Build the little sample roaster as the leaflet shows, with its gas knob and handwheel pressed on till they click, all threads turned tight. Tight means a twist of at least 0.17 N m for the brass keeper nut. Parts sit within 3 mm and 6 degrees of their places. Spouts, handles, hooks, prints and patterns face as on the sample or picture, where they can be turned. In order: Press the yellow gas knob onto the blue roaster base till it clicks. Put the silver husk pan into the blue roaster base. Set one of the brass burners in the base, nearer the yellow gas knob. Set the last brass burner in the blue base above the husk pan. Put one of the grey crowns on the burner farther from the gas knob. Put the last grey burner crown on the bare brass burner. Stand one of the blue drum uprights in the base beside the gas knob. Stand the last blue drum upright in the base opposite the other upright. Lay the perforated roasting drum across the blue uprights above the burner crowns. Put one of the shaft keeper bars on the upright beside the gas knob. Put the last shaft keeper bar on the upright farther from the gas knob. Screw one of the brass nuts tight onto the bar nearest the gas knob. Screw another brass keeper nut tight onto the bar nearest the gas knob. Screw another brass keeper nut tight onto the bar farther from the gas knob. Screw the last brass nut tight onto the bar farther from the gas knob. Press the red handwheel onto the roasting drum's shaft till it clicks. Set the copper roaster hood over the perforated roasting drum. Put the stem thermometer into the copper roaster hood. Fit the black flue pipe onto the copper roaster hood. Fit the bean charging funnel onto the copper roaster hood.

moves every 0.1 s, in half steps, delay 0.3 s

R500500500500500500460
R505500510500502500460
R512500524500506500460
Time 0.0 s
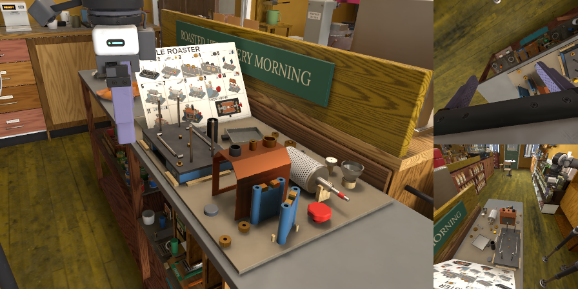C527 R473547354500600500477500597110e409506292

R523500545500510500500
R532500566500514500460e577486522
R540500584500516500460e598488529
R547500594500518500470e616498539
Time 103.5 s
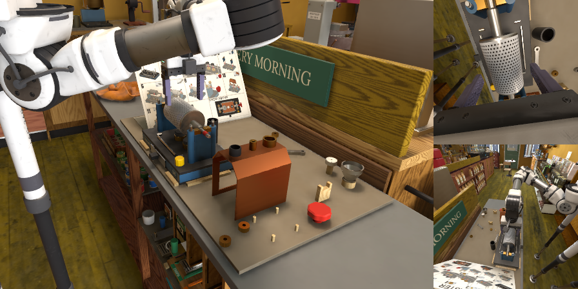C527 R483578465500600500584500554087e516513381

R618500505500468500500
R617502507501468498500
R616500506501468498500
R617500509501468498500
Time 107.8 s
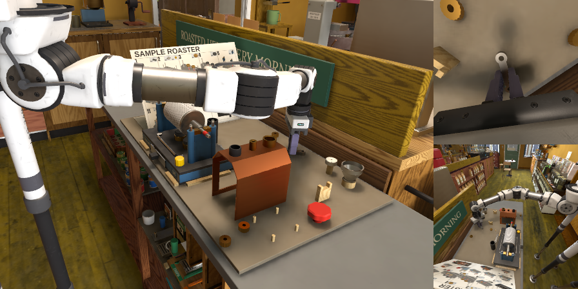C527 R563620470500600500503500600012e520547392

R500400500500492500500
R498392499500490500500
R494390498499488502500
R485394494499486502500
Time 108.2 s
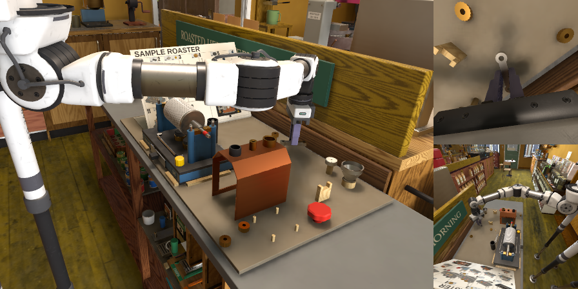C527 R563610470500600500502500600013e520541391

R465404486500484500500
R440420477500482500500
R421446465500480500500
R408470460499480502500
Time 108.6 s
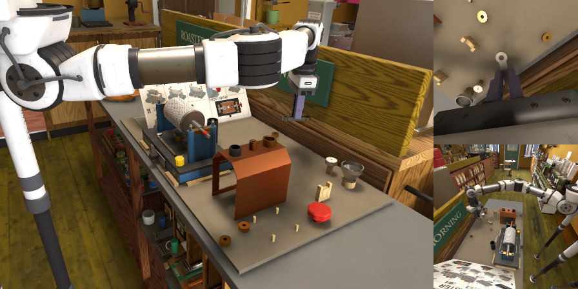C527 R562588470500600500494500600012e520530390

R401490457499482502500e492496431
R396496458499482502500e492504437
R396502458499482502500e490500443
R396502458499482502500e489500446
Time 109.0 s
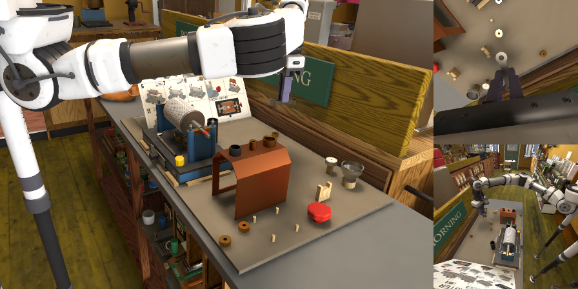C527 R548576464500600500481500598012e519523378

R396502458499482502500e487498450
R396500458499482502500
R396502458499482502500
R398502459499482502500
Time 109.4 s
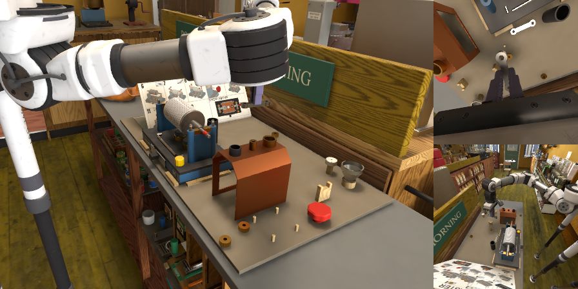C527 R528575455500600500468500595012e517523366

R406506461499484502500
R417510466499486502500
R442518478
R468522490499496502500
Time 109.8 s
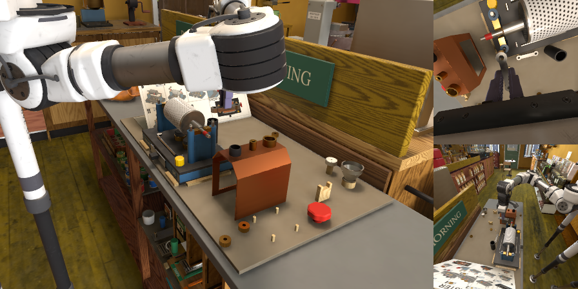C527 R508575447500600499457501590012e514522357

R489516496
R498508499
hold
hold
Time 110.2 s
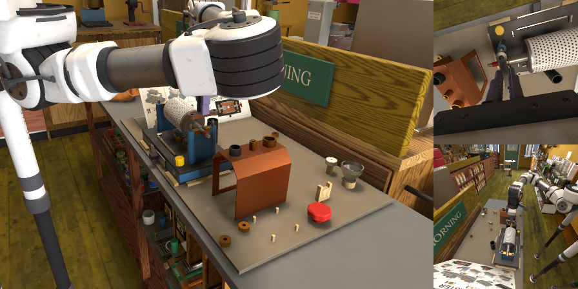C527 R496578442500600499451501587012e513523353

hold
R500500500
R501504498503500499500
R500508496
R499510497
R500512500
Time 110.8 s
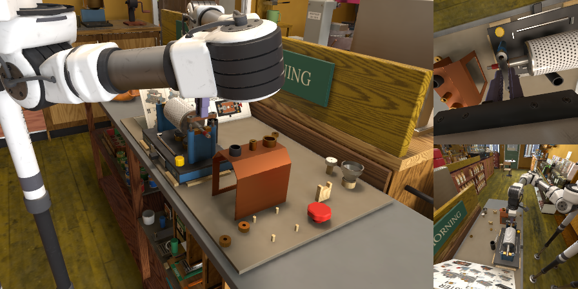C527 R495579442500600499451501587012e513524353

R499512502
R500512500
R500512500
R500512500
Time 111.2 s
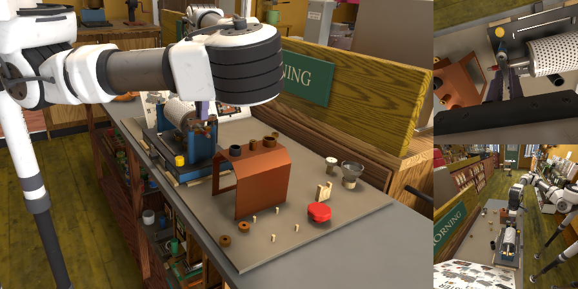C527 R495581441500600500451500587012e513525352

R500512500
R500512500
R500512500
R500510500
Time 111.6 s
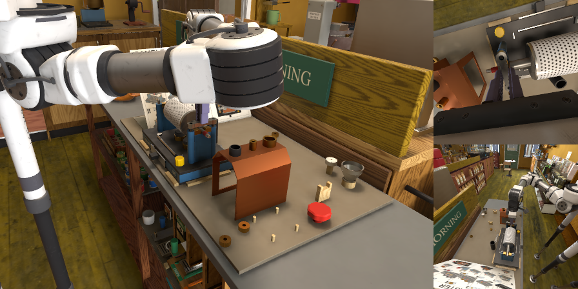C527 R495583441500600500451500587012e513526352

hold
hold
R500500500
hold
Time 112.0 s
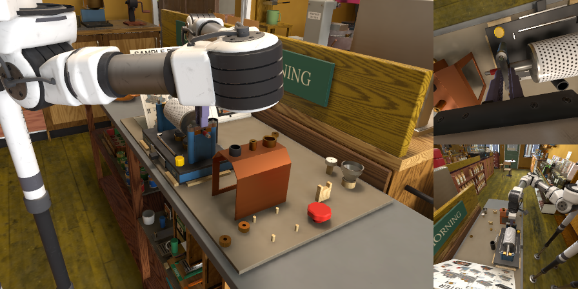C527 R495586441500600500451500587012e513527352

hold
hold
R500500500500500500514
hold
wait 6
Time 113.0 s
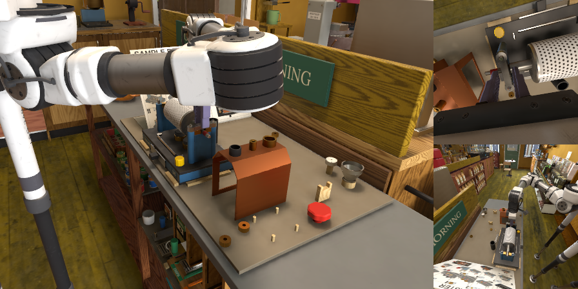C527 R495586441500600500451500587026e513527352

R500488500
R502474501500504500495
R507460509500518500500
R513458522500536500500
R523468541500552500500
R534486556500560500500
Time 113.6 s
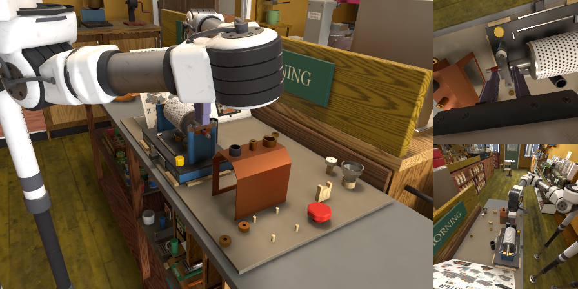C527 R495583441500600500451500587026e513526352

R539496565500564500500
R541500567500566500500
R541500567500566500500
R539506565500564500500
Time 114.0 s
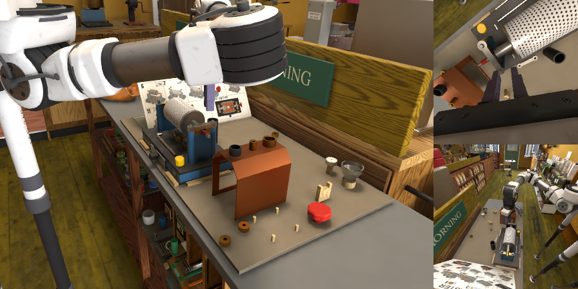C527 R500577450500600500487500599021e514520359

R534522556503564499500
R528542545503564499500
R519568529501564498500
R511590517500562500500
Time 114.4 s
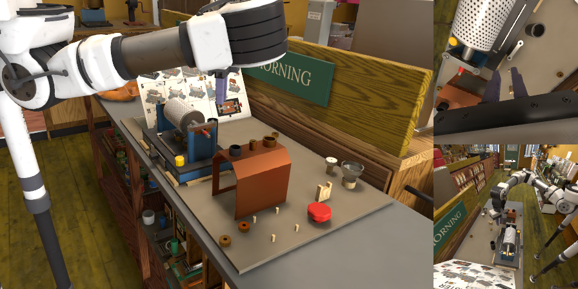C527 R507577462499600499526501597021e517517372

R503604508500560500500
R501606503500554500500
R500598500501546498500
R500586500503538499500
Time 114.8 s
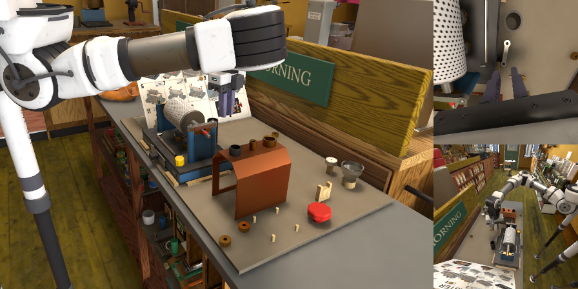C527 R512593469500600500569500573021e518521379

R500562500502526501500
R500542500500512500500
R500520500
R500508500
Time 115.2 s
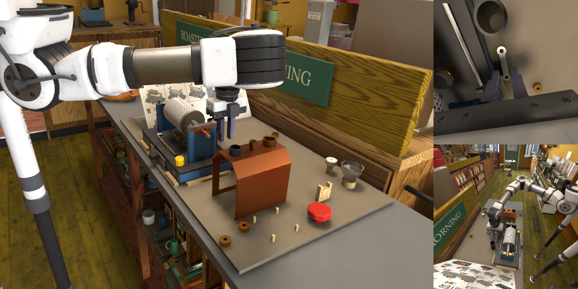C527 R511610469500600500586500550021e520530381

hold
hold
R498510499
R497520501500502500500
R496526500
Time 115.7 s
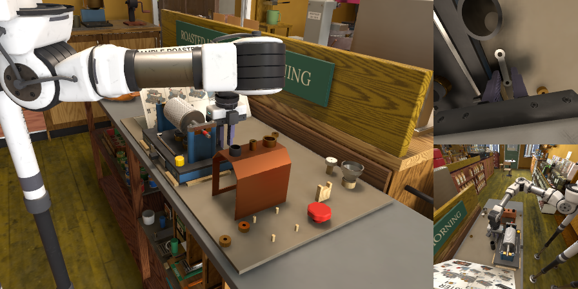C527 R512615469500600500589500546021e520533382

R497522501
R498514499
hold
hold
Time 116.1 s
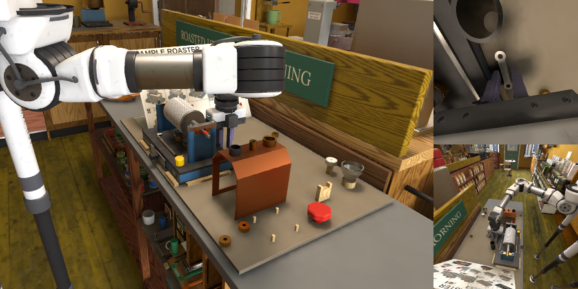C527 R511619469500600500589500545021e520534382

R500500500500500500479
hold
hold
hold
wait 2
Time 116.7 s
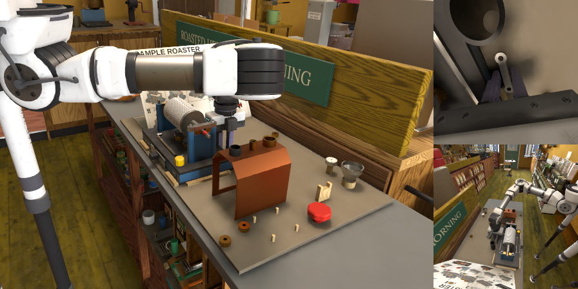C527 R511620469500600500589500545021e520535382

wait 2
R500482500
R500460500500502500500
R500430500500512500500
R500410500500522500500
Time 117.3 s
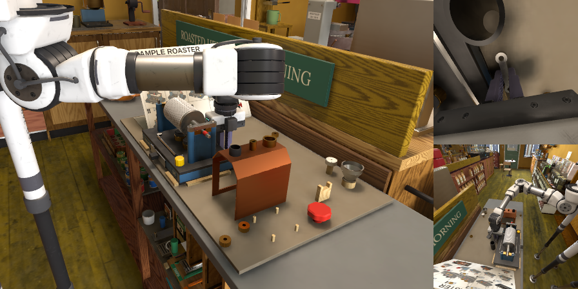C527 R511620469500600500589500545012e520535382

R500392500500532500500e494450483
R500384500502538501500
R500380500500540500500
R495382502499542502500
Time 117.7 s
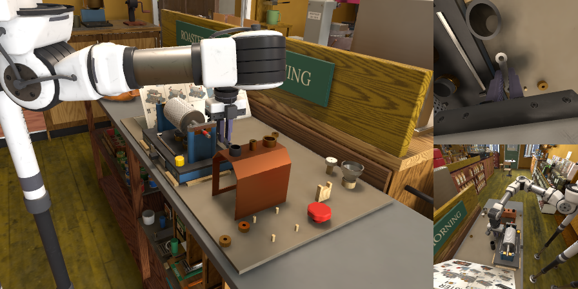C527 R511608469500600500592500538012e520529381

R476392512499552502500
R455408521499560502500
R426440536500566500500e490462543
R407470546500568500500e497488559
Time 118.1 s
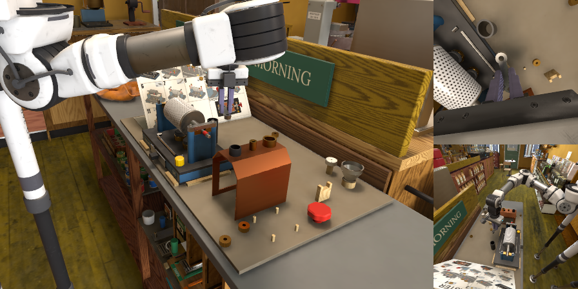C527 R511585469500600500599500512012e518517378

R394492551499568502500e498496572
R394500551499568502500e499508581
R393502551500568500500e493504585
R395506550500568500500e485494584
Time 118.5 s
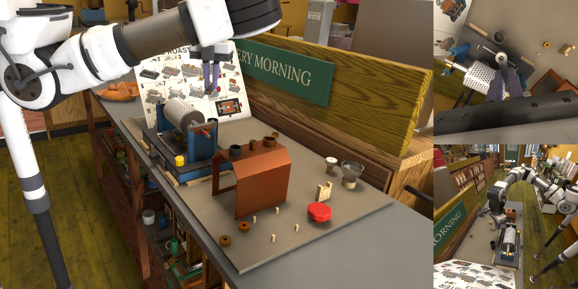C527 R498571475500600501595500468012e515509386

R411518543499564502500e488510577
R433532534499554502500e495528562
R463542518502534501500e501532537
R486540508
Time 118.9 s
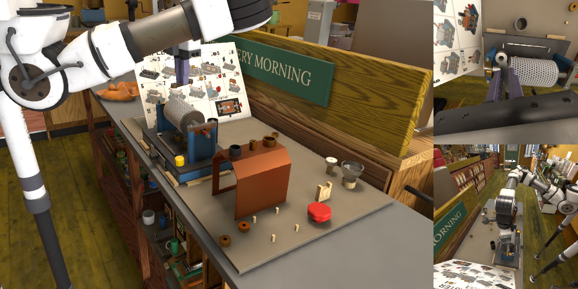C527 R476572485500600500570500429012e514509402

R498526499500504500500
hold
hold
hold
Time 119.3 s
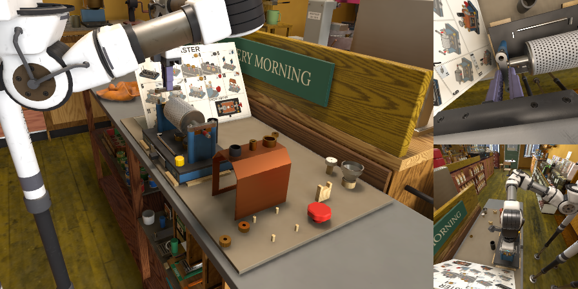C527 R467579490500600500550500413012e513513411

hold
R501500503
R503502503500498500500
R501506503
R500510500
R500512500
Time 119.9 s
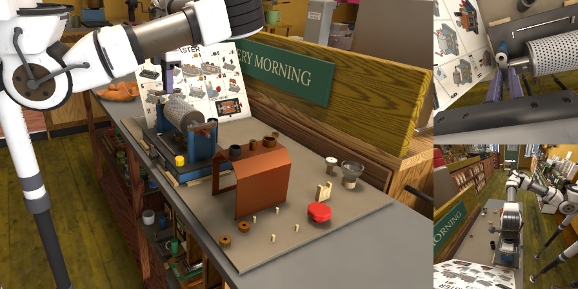C527 R467580490500600500549500413012e513514411

R500512500
R500512500
R500512500
R500512500
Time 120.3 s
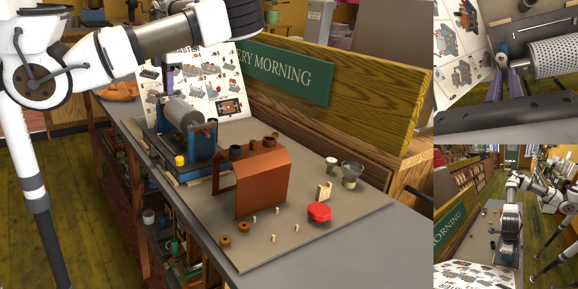C527 R467581490500600500550500413012e513515412

R500512500
R500512500
R500512500
R500508500
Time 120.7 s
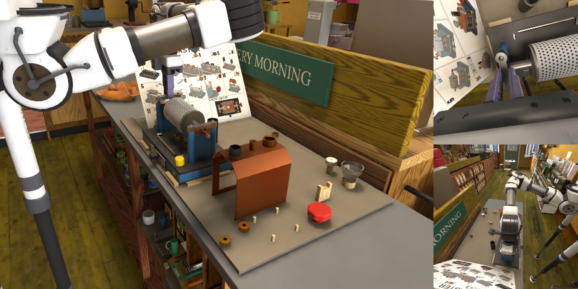C527 R467584490500600500550500413012e514516412

hold
hold
R500500500500500500514
hold
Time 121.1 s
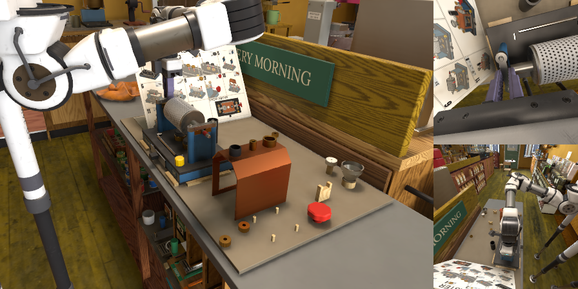C527 R467586490500600500550500413012e514517412

hold
hold
hold
hold
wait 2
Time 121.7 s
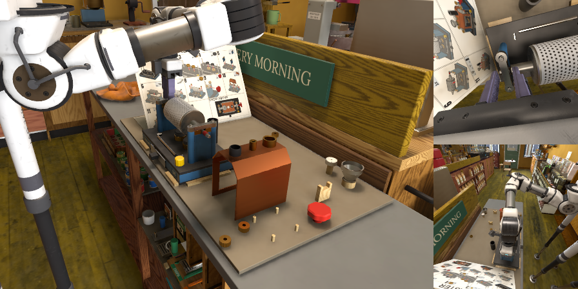C527 R467586490500600500550500413026e514517412

R500484500
R501464498502500501513
R504438491502496501500
R509428478503494499500
R523440447503490497500
R537466416503488497500
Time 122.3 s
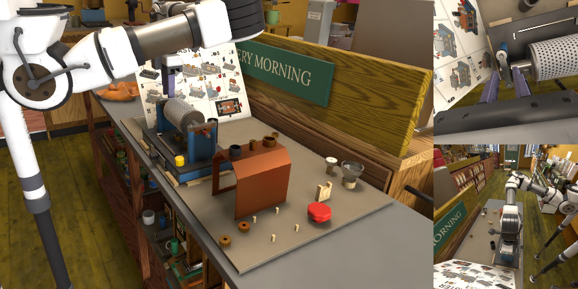C527 R468582490500600501550501414027e514515412

R547488396503488497500
R547496394503488497500e511514371
R547500394503488497500
R547502394503488497500
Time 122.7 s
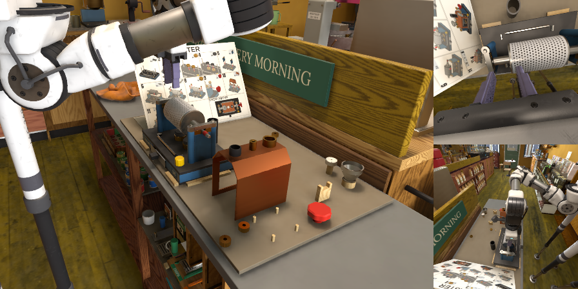C527 R473572478501600503556502417039e515510399

R547502394501488496500
R546502393501486496500
R545502395503486497500
R547502396503488497500
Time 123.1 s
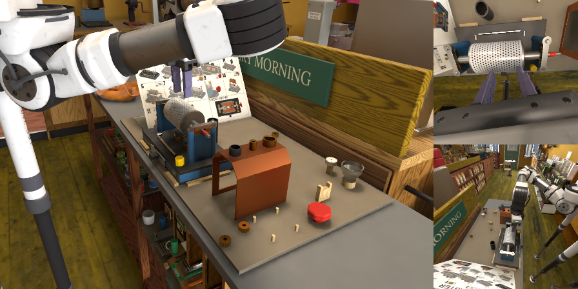C527 R481572459503600506562503422039e516513372

R547500394503488497500e438546371
R547500394501488496500e430550376
R547502394502488494500
R545502395502488494500
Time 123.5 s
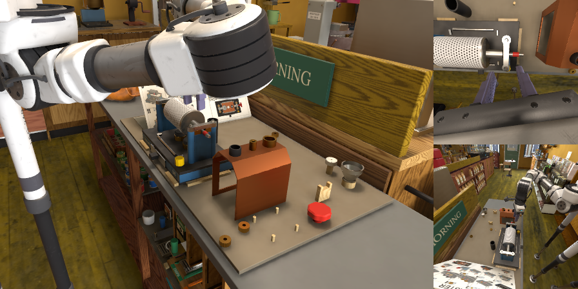C527 R491572438504599509569503428039e508519344

R545500395501488496500
R546500393501488496500
R547502394501488496500
R547506396504488495500
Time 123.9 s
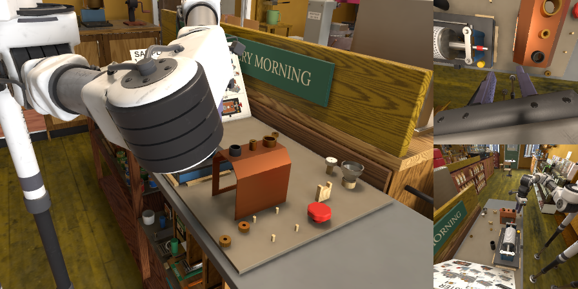C527 R501572414507599512576503435039e492530321

R544524401504486495500
R539546410502486494500
R528576438501488496500
R517598468501490496500e453574493
